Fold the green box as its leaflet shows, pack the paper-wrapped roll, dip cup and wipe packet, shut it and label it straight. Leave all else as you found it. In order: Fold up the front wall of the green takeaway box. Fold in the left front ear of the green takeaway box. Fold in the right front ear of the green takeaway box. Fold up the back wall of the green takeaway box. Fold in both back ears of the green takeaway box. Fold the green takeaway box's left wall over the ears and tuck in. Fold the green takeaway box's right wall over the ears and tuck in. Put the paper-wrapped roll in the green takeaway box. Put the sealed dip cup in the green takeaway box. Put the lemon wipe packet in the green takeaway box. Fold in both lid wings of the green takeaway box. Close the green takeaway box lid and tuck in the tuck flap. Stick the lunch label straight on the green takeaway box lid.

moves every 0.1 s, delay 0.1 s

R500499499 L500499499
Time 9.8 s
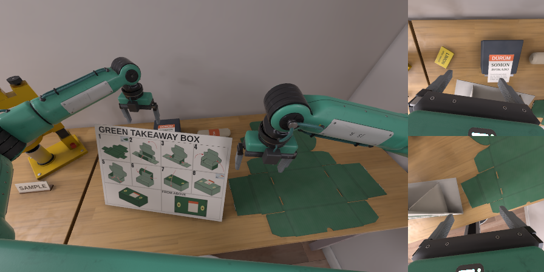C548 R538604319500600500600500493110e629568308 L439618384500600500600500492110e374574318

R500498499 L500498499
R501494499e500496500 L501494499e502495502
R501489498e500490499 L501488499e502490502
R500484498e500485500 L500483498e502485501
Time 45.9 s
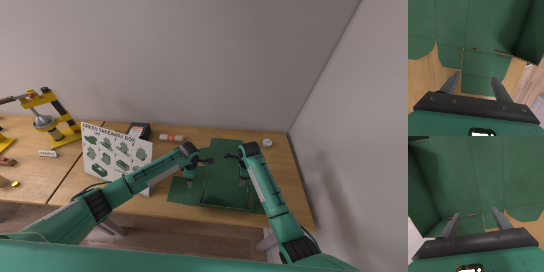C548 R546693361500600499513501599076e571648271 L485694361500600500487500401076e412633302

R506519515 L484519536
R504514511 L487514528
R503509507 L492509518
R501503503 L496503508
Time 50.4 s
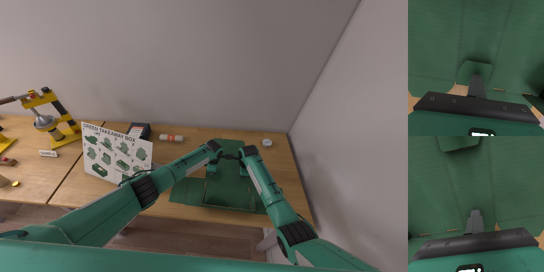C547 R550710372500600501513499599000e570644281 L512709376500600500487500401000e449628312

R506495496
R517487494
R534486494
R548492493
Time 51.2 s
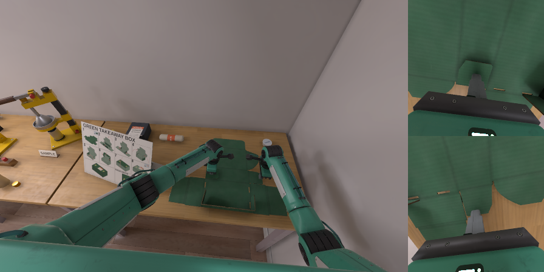C547 R577706367500600500512500599000e585644275 L512708376500600500487500401000e449628312

R516513498
R501513499
R491508501
R486502502
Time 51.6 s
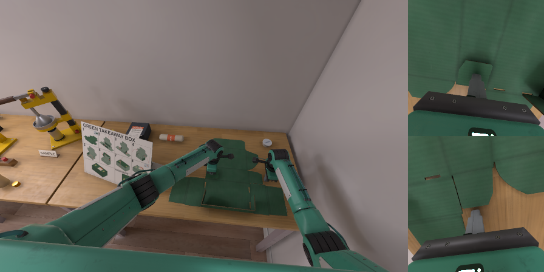C547 R583711367500600500512500599000e588644274 L512708376500600500487500401000e449628312

R483502502
R483502501
R484501501
R485499501
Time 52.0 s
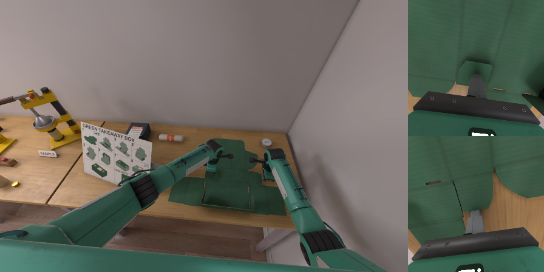C547 R579711367502600500513500599000e585644275 L511708377499600500488500401000e448628313

R486493501
R486485502
R483477502
R479474502
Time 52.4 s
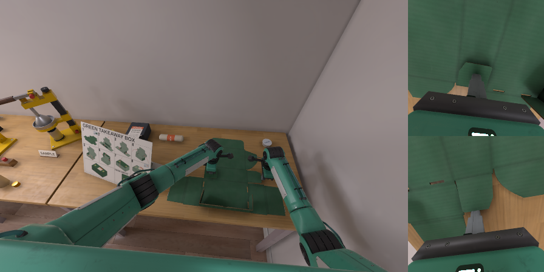C548 R578707367502600500513500599000e585644275 L511708377499600500488500401000e448628313

R472475503
R466479504
R463489504
R462500504
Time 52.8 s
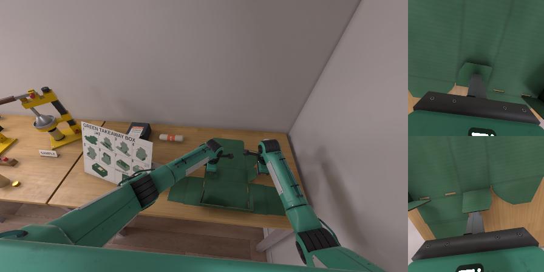C547 R568696369501600500512500599000e584644276 L512708377500600500488500401000e449628313

R465510504
R469517503
R476523502
R483525502
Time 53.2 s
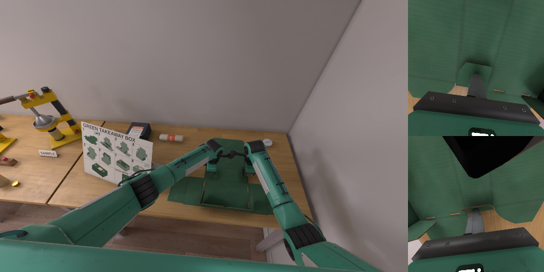C548 R554702370500600500512500599000e575644278 L512708376500600500488500401000e449628312

R492520501
R498513500e492499502
R500506499
hold
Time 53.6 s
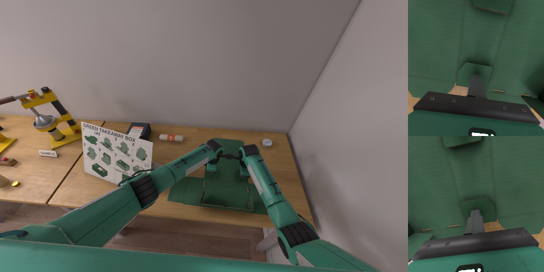C547 R550708371500600500512500599000e571644280 L512708377500600501488501401000e449628313

hold
R501501500500500500540 L500502497499500500540
R503495500500500500540 L498496498499500500540
R509485500500501500540 L492486499499501500540e486498504
R514474498500501500523 L485474502500501500525e477496506
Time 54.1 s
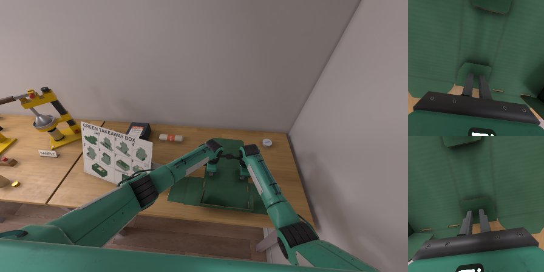C548 R550708371500600500512500599027e571644279 L511708376500600500488500401025e448628312

R520469496 L477468502e471496505
R524468495 L472468502500499500500e470496504
R524472496499502499500 L474473502500497500500e475496502
R521478497499506499500 L479478501499494500500
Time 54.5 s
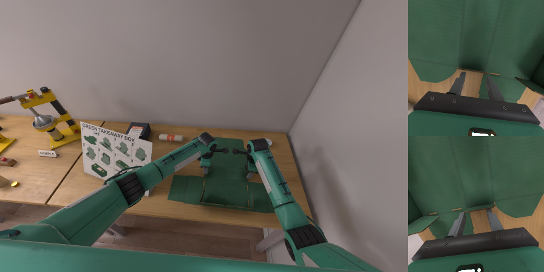C548 R559696370500600500513500599050e577644277 L503696377500600500487500401050e435627313

R513486500498511498500 L487486499499490501500
R505493502496514497500 L495493496499486502500
R500497503495516497500 L499497495499483502500
R499498503496517496500 L500499495498482502500
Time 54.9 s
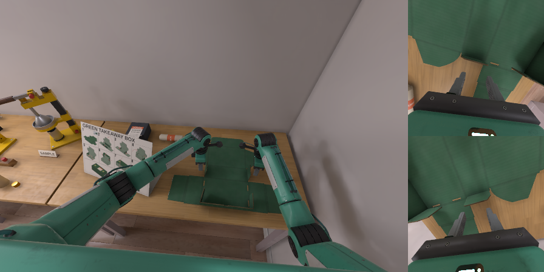C548 R565689370502600496527503596050e578643279 L497690377499600499502499400050e430627313

R498498502496518496500 L502499494498482502500
R498498503496518496500 L502499494499482502500
R498499502496518496500 L502498494499482502500
R498498502496517497500 L501498494499483502500
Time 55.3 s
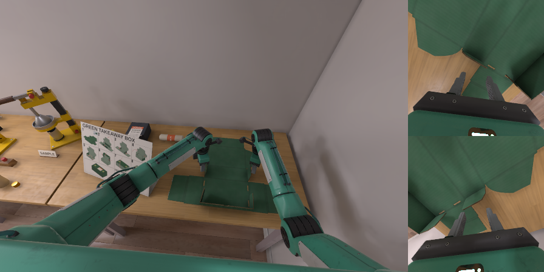C548 R564689371506599488552507585050e573641285 L497689375496600496529497404050e433629311

R498498502496517497500 L502499494499482502500
R498498503496518496500 L502499494499482501500
R498498503496518496500 L502498494499483501500
R497498502496517497500 L501498495499483502500
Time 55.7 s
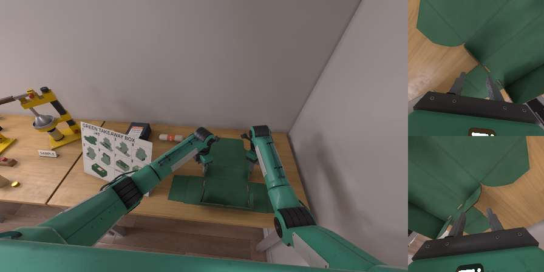C548 R564689373507598480573509568050e568638290 L498689373496600493554496416050e435631309

R497498502496518497500 L501499495499482502500
R497498503496518496500 L502499494498482502500
R498498503496517496500 L503499494498482502500
R498498503496517497500 L502498494499482502500
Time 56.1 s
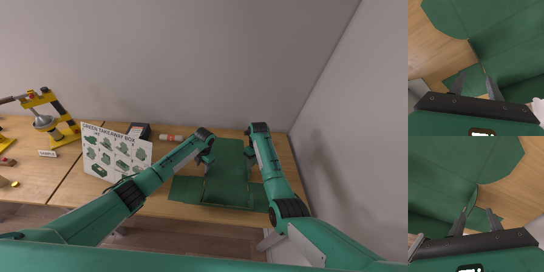C548 R563688374505596472589508545050e565634296 L499689371495599489574496433050e438632308

R497498503496518497500 L502498494499482502500
R497497503496518496500 L502498494499483502500
R497497502495518496500 L502499494499482502500
R497497502496517497500 L502499495499482502500
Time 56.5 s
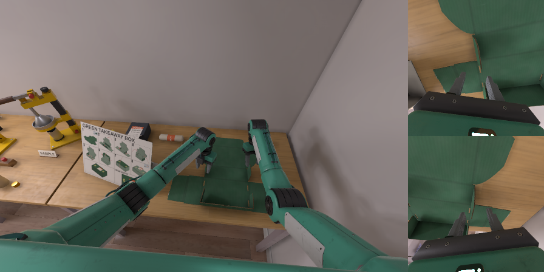C548 R562688376502594465598506519050e562629302 L500688369496599486590498456050e441634305

R496497503496517497500 L502498495499483502500
R497498502496515497500 L501498495499485501500
R498498501498511498500 L501499496499488501500
R498498500499507499500 L501499497499492501500
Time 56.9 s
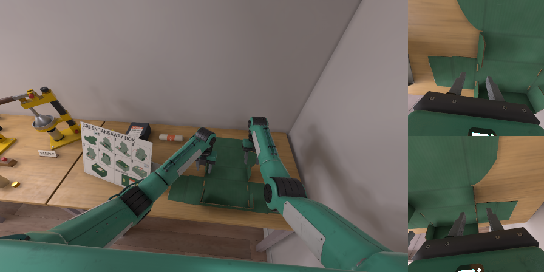C548 R560687378496591459600501494050e561623308 L501688367497599484598499480050e443635303

R499499499499504499500
hold
hold
hold
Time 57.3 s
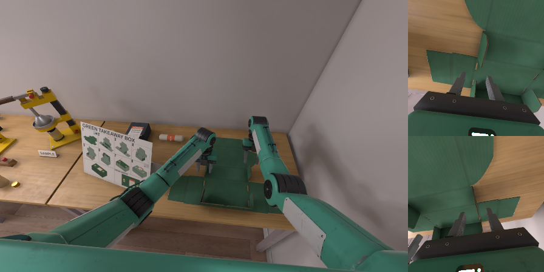C548 R560687378495590458599500487050e561621309 L501688366498598482599500487050e444636303

R500501498
R500504497
R500509495
R499513493
R499516492
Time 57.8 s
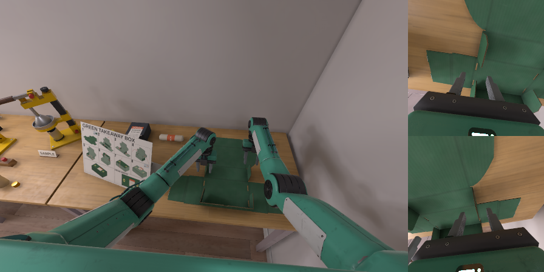C548 R560690378495590458599500487050e561621309 L501688367498598482599500487050e444636303

R499517492
R499517492
R499515493
R500510494
